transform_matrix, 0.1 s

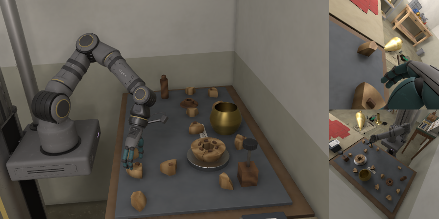R 342 -146 67, -2 -3 -100, -50 -86 3, 55, tips 12 6 105, 18 73 105, 4 73 105. Base. Camera 427 -1000 694, 2 89 -46, 100 -5 -5
matrix: 0.865 -0.501 -0.021 0.342 -0.502 -0.865 -0.026 -0.146 -0.005 0.033 -0.999 0.067; gripper: 0.055; thumb: 0.012 0.006 0.105; index: 0.018 0.073 0.105; middle: 0.004 0.073 0.105
base: 0.000 0.000 0.000

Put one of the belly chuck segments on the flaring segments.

matrix: 0.869 -0.494 -0.020 0.342 -0.495 -0.869 -0.027 -0.146 -0.004 0.034 -0.999 0.067; index: 0.018 0.074 0.105
